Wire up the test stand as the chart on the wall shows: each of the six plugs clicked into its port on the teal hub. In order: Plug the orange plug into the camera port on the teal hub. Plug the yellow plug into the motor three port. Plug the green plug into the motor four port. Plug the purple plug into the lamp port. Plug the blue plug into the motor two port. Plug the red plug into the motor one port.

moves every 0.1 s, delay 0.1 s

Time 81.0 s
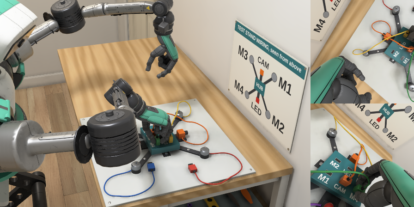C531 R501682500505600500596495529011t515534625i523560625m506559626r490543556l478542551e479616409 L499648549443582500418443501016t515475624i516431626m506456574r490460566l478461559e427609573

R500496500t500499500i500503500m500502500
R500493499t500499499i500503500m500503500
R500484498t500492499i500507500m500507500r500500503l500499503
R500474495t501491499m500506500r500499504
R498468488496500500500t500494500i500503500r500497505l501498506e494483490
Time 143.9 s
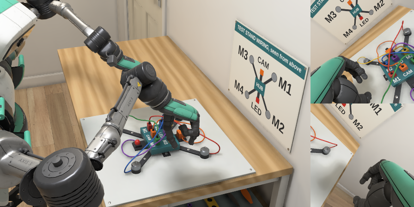C531 R517652455506599484595499530017t515525624i515570626m506543574r490540566l479539559e463615375 L482656534501600502405501468026t515474625i524432626m506432625r490460566l478461559e398602589

L492489516
L495494508
hold
hold
hold
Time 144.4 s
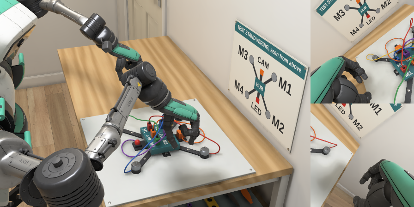C531 R517652455506599484595499530017t515525624i515570626m506543574r490540566l479539559e463615375 L479652540500600502405501468026t515474625i524432626m506432625r490460566l478461559e394603591

hold
hold
hold
hold
hold
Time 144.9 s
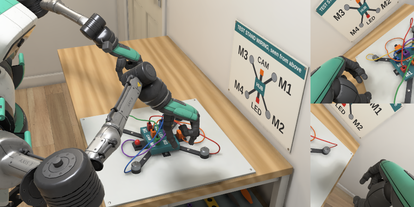C531 R517652455506599484595499530017t515525624i515570626m506543574r490540566l479539559e463615375 L479652540500600502405501468026t515474625i524432626m506432625r490460566l478461559e394603591

hold
hold
hold
hold
hold
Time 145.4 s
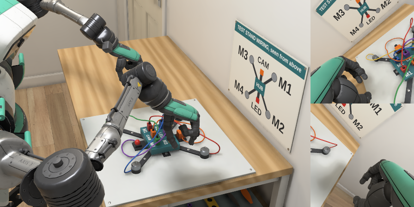C531 R517652455506599484595499530017t515525624i515570626m506543574r490540566l479539559e463615375 L479652540500600502405501468026t515474625i524432626m506432625r490460566l478461559e394603591

done
